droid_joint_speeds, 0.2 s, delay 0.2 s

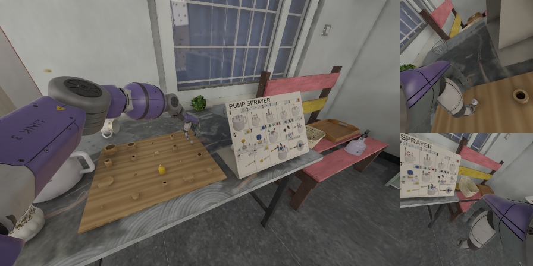R joints 149 69 -82 108 84 -87 38, 522 -301 302, 0 0 -100, 100 0 0, 36, tips 14 21 124, 23 72 125, 7 72 125, -10 40 66. L joints 137 40 -129 54 -47 36 154, 711 321 63, 0 0 -100, -93 37 0, 34, tips 15 -22 124, 24 -71 125, 6 -71 125, -10 -40 66. Torso joints 287. Base. Head 25 32. Camera 203 38 441, 77 36 -53, 43 -90 0

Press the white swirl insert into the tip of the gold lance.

[0.00, 0.00, 0.00, 0.00, 0.00, 0.00, 0.00, 0.63, 0.000, 0.000, 0.000, 0.000, 0.000, 0.000, 0.000, 0.000, 0.000, 0.000, 0.000, 0.000, -0.14, 0.00, 0.05, -0.04, 0.02, -0.08, -0.08, 0.75, -0.001, -0.026, 0.000, 0.000, 0.025, 0.000, 0.000, 0.027, 0.000, 0.000, 0.000, 0.000, 0.000, 0.000, 0.000, 0.00, 0.00, 0.00]
